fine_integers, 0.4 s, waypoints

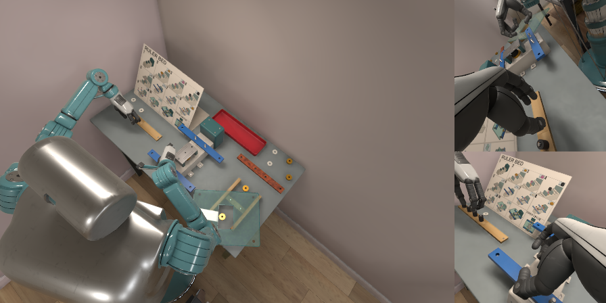R 378 27 143, 7 47 -88, 99 -10 3, 25, tips 16 19 106, 16 75 108, 6 43 74. L 518 254 119, 0 0 -100, 20 98 0, 34, tips 15 -22 124, 24 -72 125, 6 -72 125. Base. Camera 19 -303 1120, 44 7 -90, 30 -95 7
37767,2729,14270,-20603,-18671,-5445,2478,1630,1922,10622,1626,7484,10773,628,4317,7394,51845,25378,11946,-3184,-31211,6,3440,1487,-2238,12392,2377,-7172,12543,625,-7184,12502,0,0,0

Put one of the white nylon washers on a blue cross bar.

37775,2726,13269,-20650,-18681,-5469,2503,1633,1931,10616,1593,7558,10837,630,4318,7406,51882,25368,10974,-3182,-31218,-13,3496,1503,-2227,12391,2354,-7220,12469,622,-7191,12499,1,8,0
